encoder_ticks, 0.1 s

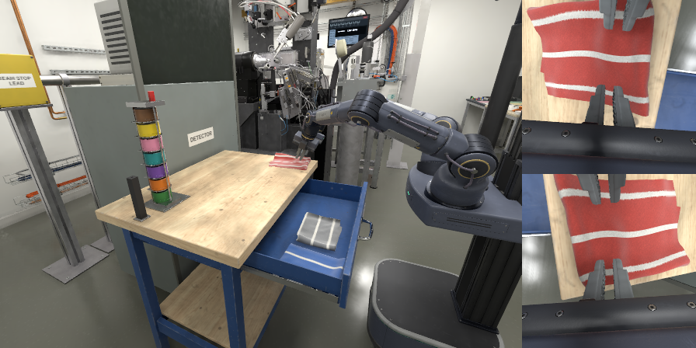R joints 23 66 64 73 -77 62 -52, 659 -100 876, 35 25 -90, 93 3 37, 10. L joints 1 63 40 67 -63 51 -42, 659 -9 877, 37 -23 -90, -93 -3 -38, 10. Torso joints 456. Base. Camera 315 1096 1247, 42 -83 -37, -90 -44 -3
2312,2803,2771,2874,1171,2752,1460,10,2059,2762,2498,2811,1335,2634,1572,10,456,0,0,2048

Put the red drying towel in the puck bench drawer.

2306,2833,2774,2821,1183,2755,1376,10,2040,2782,2472,2790,1323,2625,1619,10,456,0,0,2048
